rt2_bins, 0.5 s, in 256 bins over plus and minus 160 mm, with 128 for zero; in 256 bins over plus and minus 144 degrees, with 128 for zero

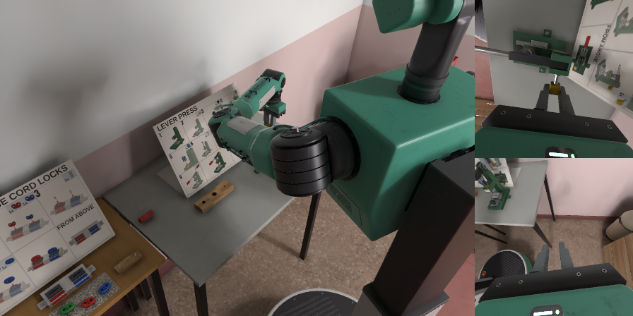R 433 -533 206, 54 39 -74, 58 -82 0, 21. L 665 -56 152, 0 0 -100, 93 36 0, 19. Base. Camera -351 602 1081, 66 -33 -68, -45 -89 1

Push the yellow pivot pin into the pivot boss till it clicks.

0 128 128 128 128 128 128 205 126 136 128 128 128 128 233 128 128 128
